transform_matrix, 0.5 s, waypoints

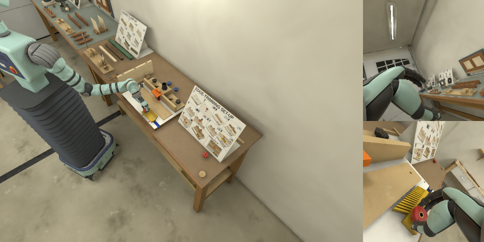R 249 -626 65, 0 0 -100, -33 -94 0, 28, tips 12 19 104, 21 59 105, 4 60 105. L 253 618 252, 78 14 -61, -46 -54 -71, 60, tips 12 -3 104, 18 -76 105, 4 -76 105. Base. Camera -479 -1295 1182, 54 28 -80, 46 -89 0
right matrix: 0.943 -0.332 -0.002 0.249 -0.332 -0.943 -0.004 -0.626 -0.001 0.004 -1.000 0.065; gripper: 0.028; thumb: 0.012 0.019 0.104; index: 0.021 0.059 0.105; middle: 0.004 0.060 0.105
left matrix: 0.427 -0.458 0.780 0.253 -0.832 -0.536 0.141 0.618 0.354 -0.709 -0.610 0.252; gripper: 0.060; thumb: 0.012 -0.003 0.104; index: 0.018 -0.076 0.105; middle: 0.004 -0.076 0.105
base: 0.000 0.000 0.000

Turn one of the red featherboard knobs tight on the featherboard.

right matrix: 0.774 -0.634 -0.004 0.248 -0.634 -0.774 0.003 -0.626 -0.005 0.000 -1.000 0.065; gripper: 0.013; thumb: 0.017 0.053 0.090; index: 0.018 0.041 0.100; middle: 0.004 0.041 0.097
left matrix: 0.427 -0.457 0.780 0.253 -0.832 -0.537 0.141 0.618 0.354 -0.709 -0.609 0.252; gripper: 0.061; thumb: 0.013 -0.003 0.104; middle: 0.003 -0.077 0.105
